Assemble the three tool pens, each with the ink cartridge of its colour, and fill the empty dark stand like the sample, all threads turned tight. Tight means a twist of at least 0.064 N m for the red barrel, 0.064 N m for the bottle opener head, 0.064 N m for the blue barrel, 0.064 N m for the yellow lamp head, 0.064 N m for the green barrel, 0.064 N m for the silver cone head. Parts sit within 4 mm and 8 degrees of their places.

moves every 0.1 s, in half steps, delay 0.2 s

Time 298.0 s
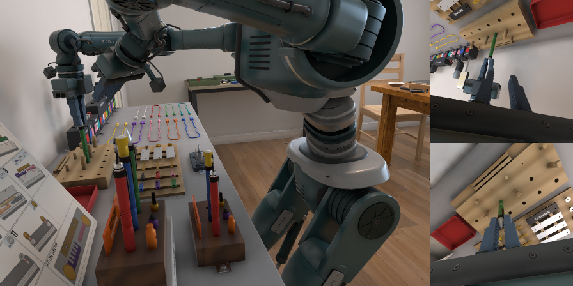C518 R404552468500600500535500594011e459499519 L432531441436564543444500417027e481480343

R500510500502620501500 L446580555505504506500
R500510500502620501500 L445588544
R499510502502618501500 L447586536499500502500
R499510502500618500500 L456572527
R499510502500610500500 L466554517
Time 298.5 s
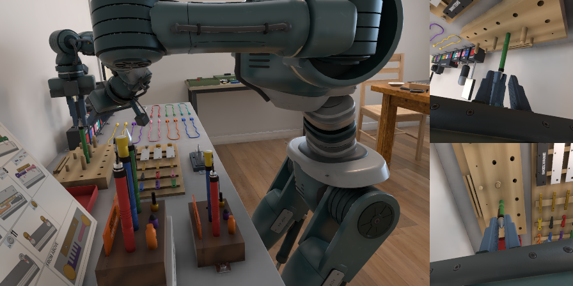C518 R404552468500600500599500513011e459499519 L419550458435558550439501421027e473496359

R500510500500570500500 L479528506
hold
L497502497
hold
hold
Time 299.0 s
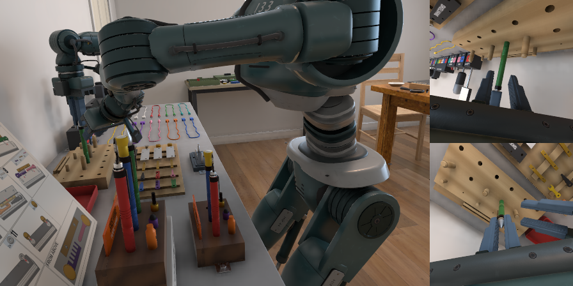C518 R404552468500600500587500452011e459500519 L414559462435557550439500421027e472504366

hold
hold
L496502499
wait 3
R499506502500502500510
R499502502500494500500
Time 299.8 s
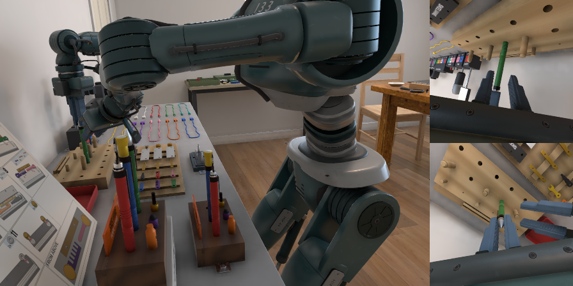C518 R404552468500600500587500452011e459500519 L413560461435557550439500421027e472504366

R500500500500452500500
R501498498500406500500
R500498500501384498500
R500500500499382498500
R500500500499382498500
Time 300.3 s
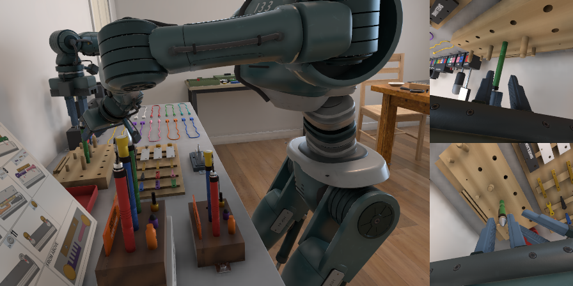C518 R404552468500600500600500506021e459500519 L413560461435557550439500421027e472504366

R500500500498382499500
R500500500500380500500
R500500500500380500500
R500500500499382498500
R500500500499382498500
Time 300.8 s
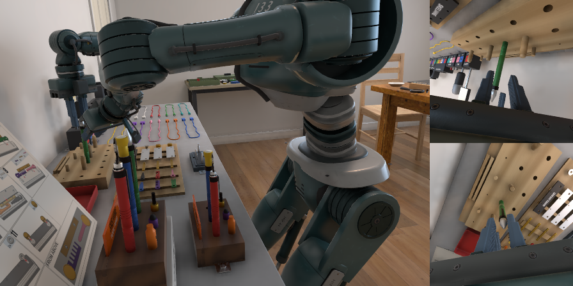C518 R404552468500600500550500587021e459500519 L413560461435557550439500421027e472504366

R500502500498380499500
R500502500498380499500e499492502
R500500500500382500500
R498498499500382500500
R500500500498382499500
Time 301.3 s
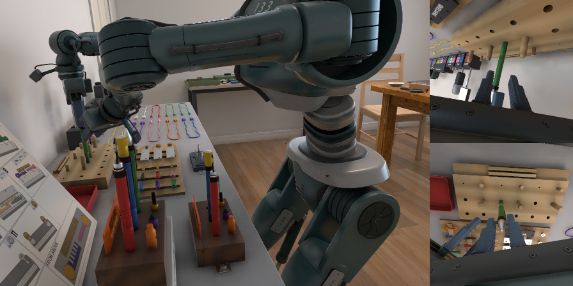C518 R404552468500600500437500577021e459499519 L413560461435557550439500421027e472504366

R500500500499380498500
R500500500501380498500
R500500500500382500500
R500500500498382499500
R499500502499382498500
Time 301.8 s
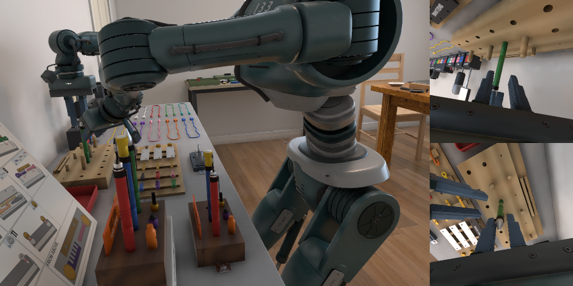C518 R404552468500600500401500489021e459499519 L413560461435557550439500421027e472504366

R500500500499382498500
R500500500498382499500
R500500500500380500500
R500500500500380500500
R501500498501380498500
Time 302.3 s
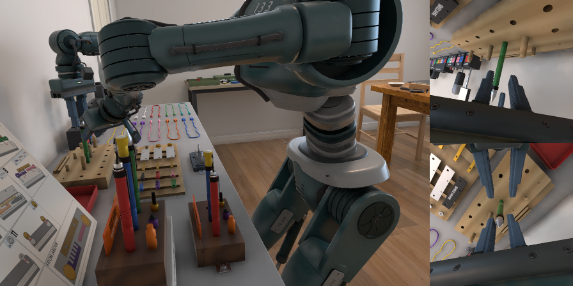C518 R404552468500600500464500407021e459499519 L413560461435557550439500421027e472504366

R500500500499390498479
R500500500498430499500
R500500500500474500500
hold
R500498500 L499502502
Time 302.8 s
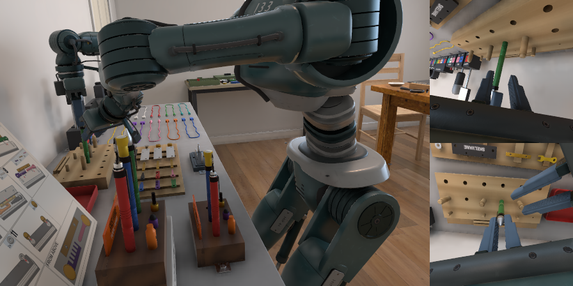C518 R404552468500600500548500412012e459499519 L413560461435557550439500421027e472504366

R499490502 L494504507
R500480500 L490506512
R500466500 L485512516
R500456500 L480518519
R500458500 L476522518
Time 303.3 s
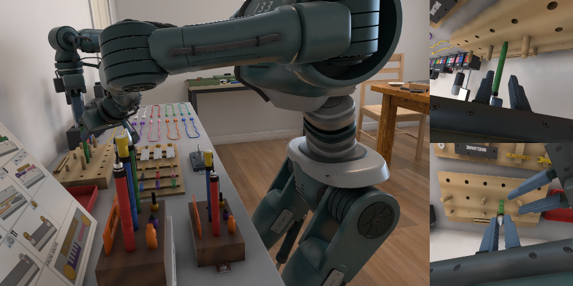C518 R404549468500600500548500412011e459498519 L412561463435557550439500421027e471505368

R500468500 L476520518
R500484500 L479518515
R500494500 L484514512
L489510509
L492506506
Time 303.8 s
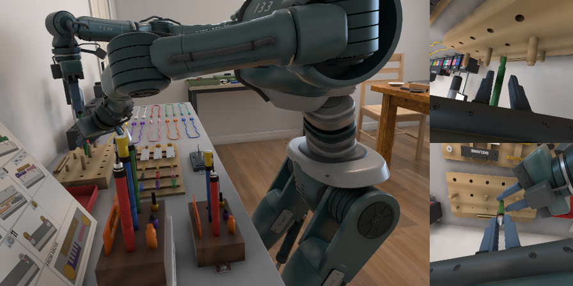C518 R404541468500600500548500412011e459494519 L406566468435558550439500421027e471509377

hold
hold
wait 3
L502500501
hold
hold
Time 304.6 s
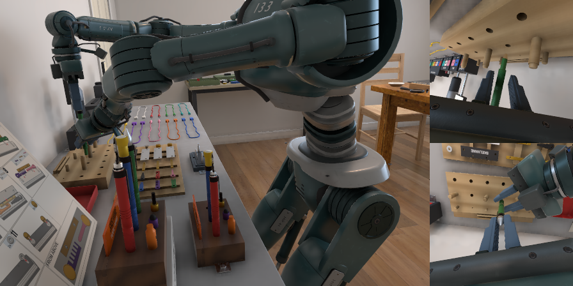C518 R404541468500600500548500412011e459494519 L405567469435557550439500421027e471509378

hold
hold
L501498502500500500473
hold
hold
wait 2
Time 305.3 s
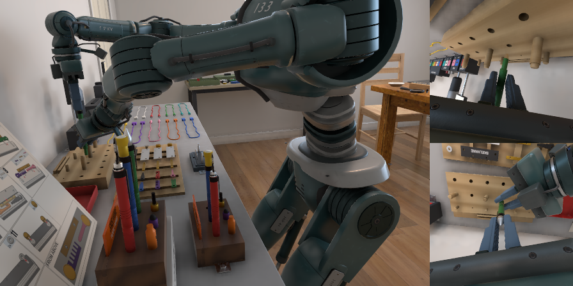C518 R404541468500600500548500412011e459494519 L405567469435557550439500421013e471509378

hold
R500500500500514500500e503490503
R500500500500530500500
R500500500500548500500
R500500500500564500500
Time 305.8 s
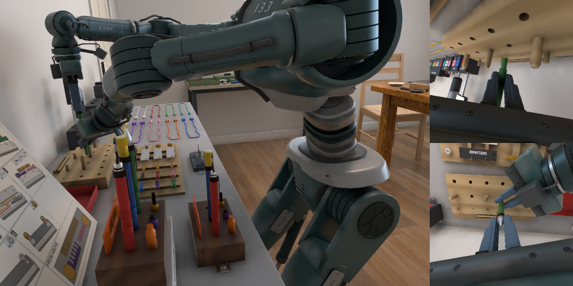C518 R404541468500600500538500408011e459493519 L405567469435557550439499421012e471509378

R502500501499584502500
R502500501499600502500
R500500500500608500500
R501500498500610500500
R501500498500612500500
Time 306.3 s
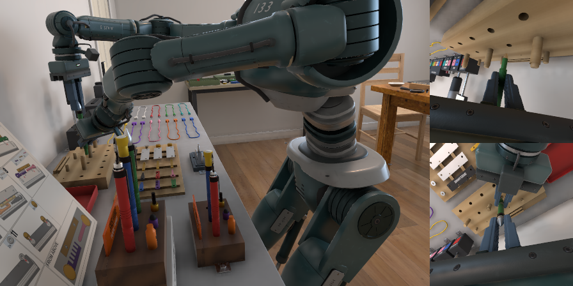C518 R404541468500600500470500405011e459493519 L405567469435557550439499421012e471509378

R501500498499610502500
R501500498499610502500
R501500498500610500500
R501500498500610500500
R501500498501610502500
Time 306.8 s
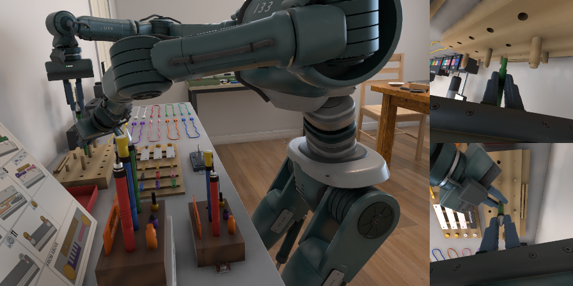C518 R404541468500600500403500476011e459493519 L405567469435557550440500420012e471509378

R500500500501610502500
R498500499499610502500
R498500499499610502500
R498500499499604502500
R498500499499566502500
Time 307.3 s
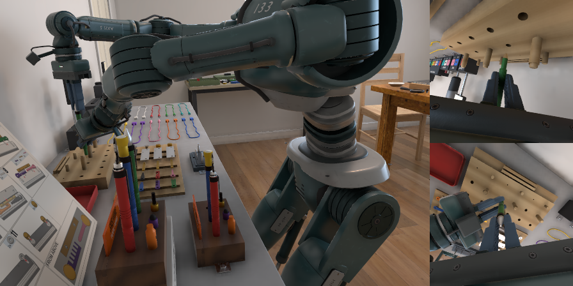C518 R405541468500600500428500570011e459494519 L405567469435558549440501420012e471509378

Re500492500
R496500501500504500500
hold
L503500503
R498500501499502502500
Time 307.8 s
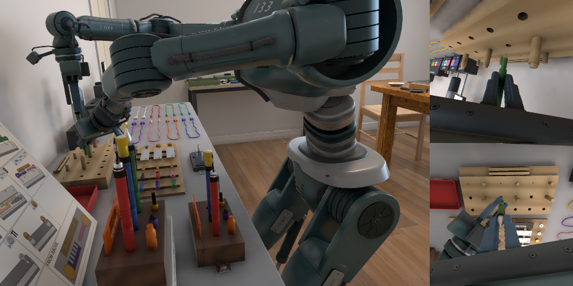C518 R405541468500600500461500592011e459493519 L405567469435558549440501420012e471509378

R498500501499514502500
R498498501499528502500
R498498501499546502500
R498498501501562502500
R498500501501578502500
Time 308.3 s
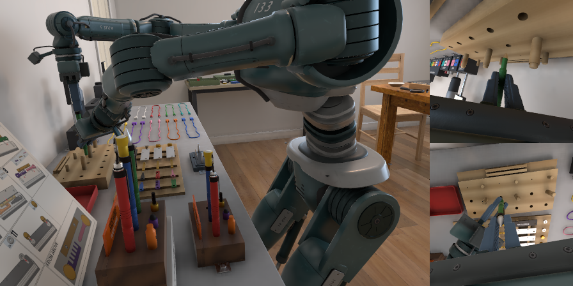C518 R405541468500600500475500597011e459493519 L405567469435558549440501420012e471509378

R496500501499590502500
R495500503499594502500
R497500503501594502500
R498500501501596502500
R498500501501596502500
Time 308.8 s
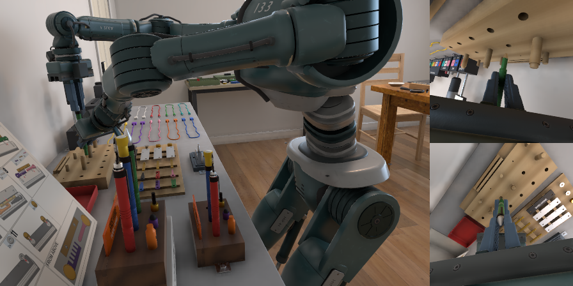C518 R405541468500600500550500587011e459493519 L405567469435558549440500420012e471509378

R497500503500594500500
R497500503500590500500
R497500503501568502500
R500500500500482500500 L500500500500500500500
hold
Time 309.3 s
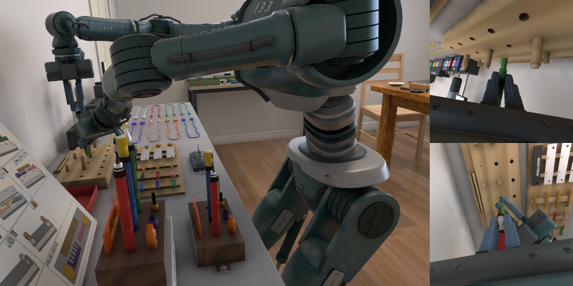C518 R404541468500600500598500521012e459493519 L405567469435558550439500421012e471509378

hold
hold
hold
R500500500500534500500
R500500500499568502500
R500500500499584502500
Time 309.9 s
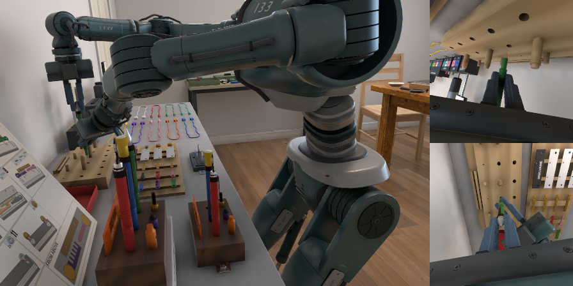C518 R404541468500600500594500535012e459493519 L405567469435558549439500421012e471509379

R500500500500580500500
R500500500500550500500
R500500500500518500500
R500500500500504500500
hold
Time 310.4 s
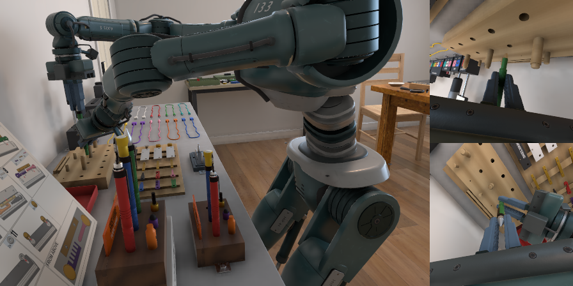C518 R404541468500600499597500475012e459493519 L405567469435558550439499421012e471509378

L498500499500498500515
hold
L502500501501500498500
hold
hold
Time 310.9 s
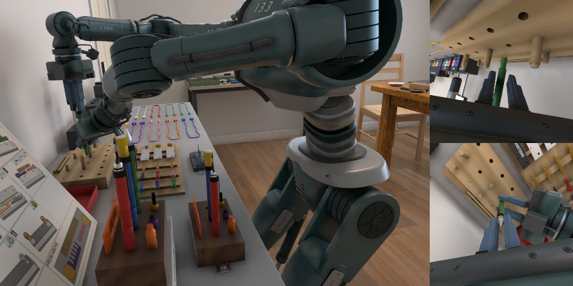C518 R404541468500600499596500473012e459493519 L405567469435558549439499421026e471509379

hold
L502498499
L516486488
L533470474
L549454461
L561444449
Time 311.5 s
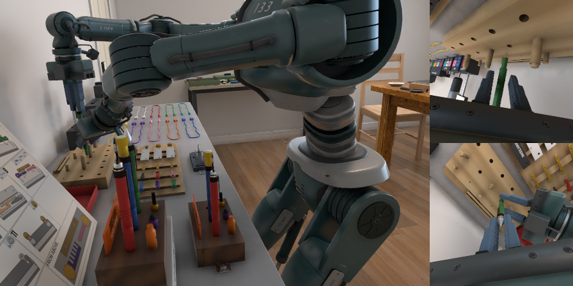C518 R404542468500600499596500473012e459493519 L406566468435558550439500421027e471508377

L562442439497496497500
L558444432495494494500
L552448424493490489500
R502496499500496500500 L546450416491488487500
R506476495500476500500 L540454410490486484500
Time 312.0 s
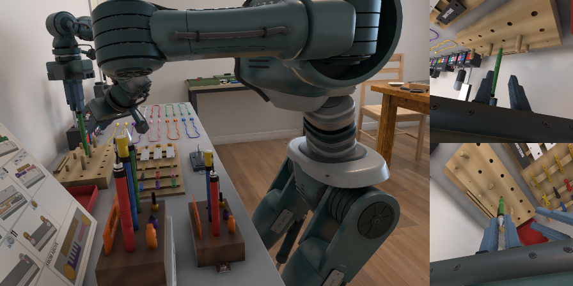C518 R404541468500600499596500473012e459493519 L421552454435560547441500419027e473497358

R511454491500450500500 L535456404489482482500
R528440475500422500500 L535456404489482480500
R550438459501402498500 L535456406489482480500
R565448444501392498500 L535456404489482480500
R573464438501392498500 L535454404491482481500
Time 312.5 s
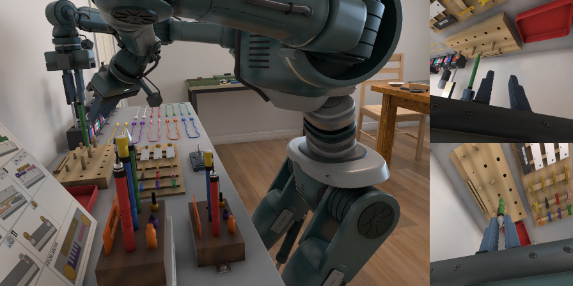C518 R409532464500600499599500517012e460488518 L433538427440574531454500411027e484479337

R576480435501392498500 L535454406492482479500e557462448
R576488435501392498500 L535456406492482479500e561466449
R576492435499392498500e496480478 L537458405494482479500
R578496434499392498500e496472472 L538460403494482477500
R578498434501392498500e494480465 L538466401494482477500
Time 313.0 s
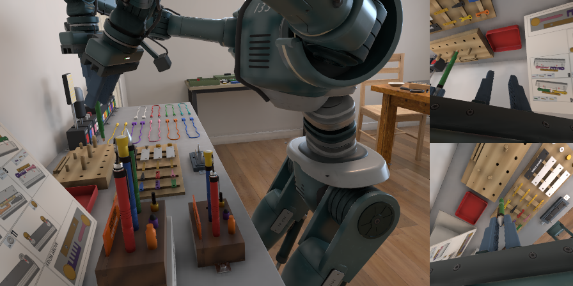C518 R427524449500600501547499588012e458486514 L441527404449584517468500405027e497471325

R578502434501392498500 L539474399494480477500
R576500433499392498500 L539484397495480475500
R576500433499392498500 L539492397497480476500
R576500433501392498500e492498437 L540498395497480476500
R578500434501392498500e499480435 L542500396497480476500
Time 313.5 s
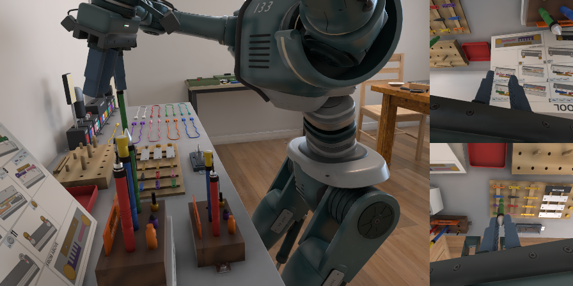C518 R450524429500600500442500581012e456483500 L453519375467594504486500401027e517473310

R578502434501390498500e502482432 L542500396499480477500
R576504433499392498500e501500427 L541500398499480477500
R576508433499392498500e503510421 L541502398501480475500
R576512435501392498500e508512419 L540502403501482477500
R574520435501392498500e512516418 L532500420501486482500
